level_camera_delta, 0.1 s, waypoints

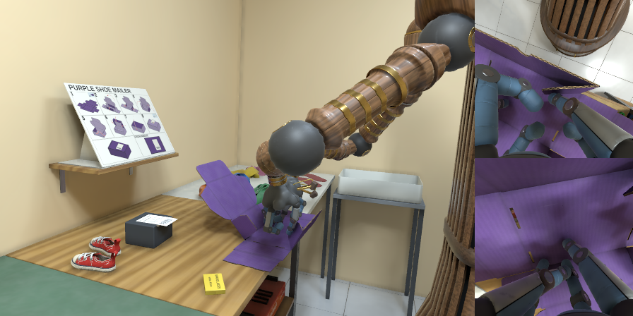R 167 441 1294, -25 97 -4, -95 -25 -17, 0, tips 0 29 160, 32 5 190, -1 37 190, -32 4 189. L 188 422 1130, 27 95 15, 66 -7 -74, 13, tips 0 -1 178, 34 0 132, 0 -34 132, -34 0 132. Base. Camera 471, 1 16 99, 100 -3 0

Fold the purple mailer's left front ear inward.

R502513497501500499500t500501499i511492502m500498500r500497500 L500499500501500501501t500501500i500500500m500499500r500500500 B500500500
